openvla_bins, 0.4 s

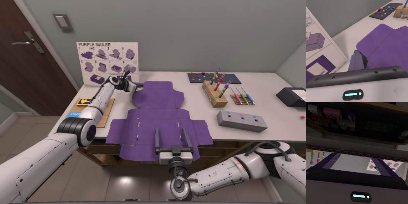R 92 150 576, 0 -53 85, -100 0 0, 128. L -74 -120 789, 55 -9 83, 74 50 -44, 0. Base. Head 0 48. Camera 1326, 0 -67 -74

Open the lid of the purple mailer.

128 128 128 128 128 128 255 136 102 63 133 165 153 0 128 128 128 128 128
